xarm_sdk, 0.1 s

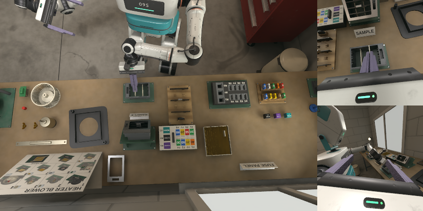R 320 -276 341, 14 99 -7, 93 -16 -33, 128. L 519 12 70, 55 13 -82, 24 -97 1, 2. Base. Camera 805 209 1095, -21 -5 -98, -20 98 0
right.set_servo_cartesian([320.2, -275.8, 340.8, -101.9, -70.2, 3.2])
right.set_gripper_position(850)
left.set_servo_cartesian([518.9, 11.6, 70.1, 179.6, -34.6, 13.8])
left.set_gripper_position(11)
base.move(0.0, 0.0, 0.0)

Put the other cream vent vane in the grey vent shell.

left.set_servo_cartesian([518.9, 11.7, 64.5, 179.6, -34.6, 13.8])
left.set_gripper_position(0)
base.move(0.2, 0.1, 0.0)
